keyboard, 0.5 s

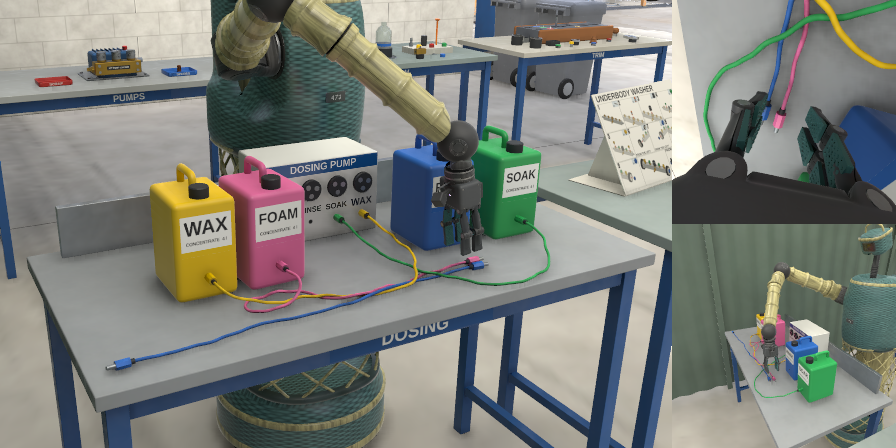R 287 656 1640, 12 99 7, -45 0 89, 51. Base. Camera 719, 0 35 94, 100 -1 0

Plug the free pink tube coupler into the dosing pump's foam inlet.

> a25 f24 s14 q1 x39
